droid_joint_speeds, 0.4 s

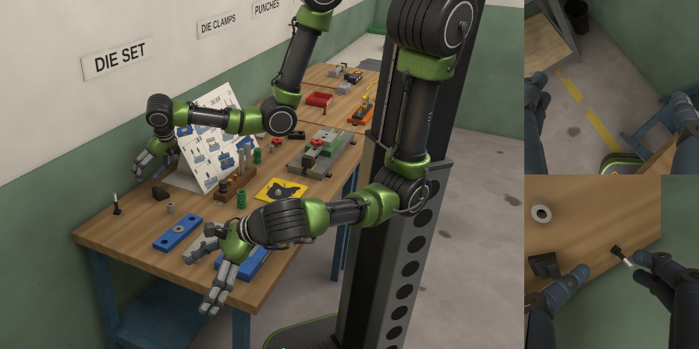R joints 12 9 93 -20 -106 -37, 560 -347 145, 48 -3 -88, 80 44 41, 45, tips 0 -32 146, 12 30 147, -12 30 147. L joints 15 -9 114 50 -80 61, 540 233 214, 67 0 -74, 0 -100 0, 126, tips 0 75 145, 12 -74 147, -12 -74 147. Torso joints 813. Base. Camera 686 911 869, -32 -80 -50, -93 36 3

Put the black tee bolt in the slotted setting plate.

[-0.03, 0.54, -0.65, -0.50, 0.36, -1.12, 0.64, 0.000, 0.000, 0.000, 0.000, 0.000, 0.000, 0.000, 0.000, 0.000, 0.00, 0.00, 0.00, 0.00, 0.00, 0.00, 0.00, 0.000, 0.000, 0.000, 0.000, 0.000, 0.000, 0.000, 0.000, 0.000, 0.000, 0.000, 0.000, 0.000]
